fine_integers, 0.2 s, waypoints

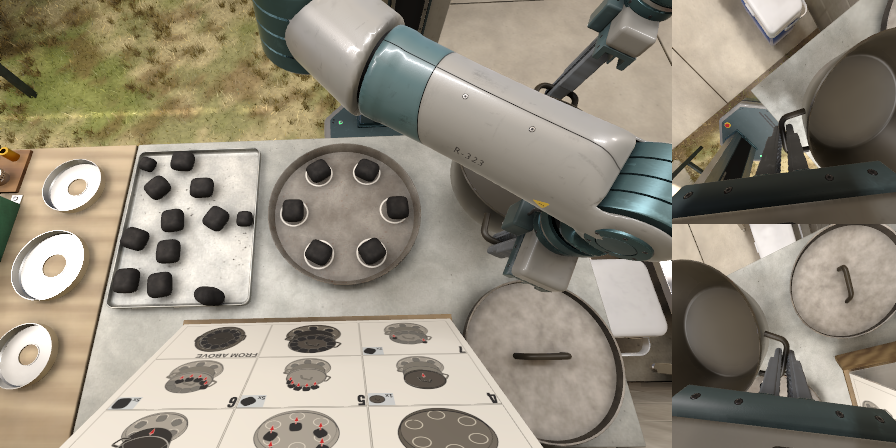R 693 36 948, -16 8 -98, 87 -45 -17, 10. L 411 188 951, 0 -14 -99, 87 -49 7, 10. Camera 823 -205 1426, -34 -2 -94, 2 100 -3
69262,3628,94842,-25573,-15525,1415,971,41146,18828,95092,26086,15200,-1115,971

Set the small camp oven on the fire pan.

68939,-1780,97142,-26199,-14377,1336,22,41771,15424,97096,26488,14517,-1181,0
